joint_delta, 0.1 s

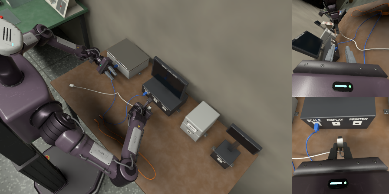R joints 30 58 -57 102 -25 -34 -93, 560 -231 879, 63 14 -76, 13 -99 -7, 17. L joints 64 34 -118 56 34 61 -157, 544 72 920, -2 -99 -16, -56 15 -82, 30. Torso joints 805. Base. Camera 37 -641 2069, 41 34 -85, 73 -68 8

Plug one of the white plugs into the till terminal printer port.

R483504483467602476460483 L497503503495501508501500 B500500500
